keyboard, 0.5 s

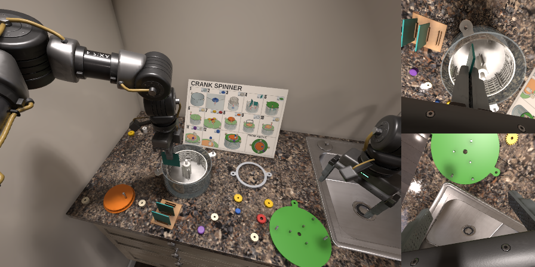R 377 459 251, 0 100 0, -54 0 84, 110. L -100 483 404, 0 100 -1, 18 0 98, 2. Base. Camera 672, 0 69 72, 100 0 0

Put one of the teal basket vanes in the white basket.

L> d3 f23 w31 q2 x2
